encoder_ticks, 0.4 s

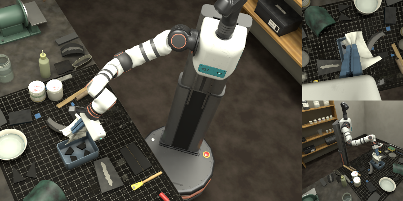R joints 28 52 84 -158 91 30, 492 -475 190, 31 -50 -81, -68 -71 18, 2. Torso joints 908. Camera 1279 -134 1588, -59 -5 -80, -25 96 12
2363,2644,3009,249,3082,2384,2,908

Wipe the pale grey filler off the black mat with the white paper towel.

2329,2636,2964,268,3003,2405,0,908
